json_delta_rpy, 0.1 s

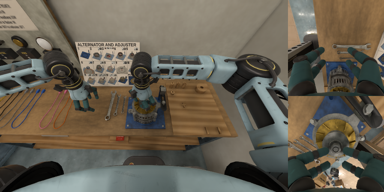R 388 12 152, -1 1 -100, -77 -64 0, 26, tips 19 -21 109, 19 21 109, -19 21 109, -19 -20 109. L 379 260 163, 0 0 -100, 100 0 0, 55, tips 19 35 132, 19 -36 131, -19 -35 131, -19 35 131. Base. Head 0 54. Camera 126 2 578, 58 0 -81, 0 -100 0

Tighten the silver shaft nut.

{"right": {"position": {"x": -1.4, "y": -3.9, "z": -0.2}, "rotation": {"roll": 0.0, "pitch": 0.0, "yaw": 12.0}}}
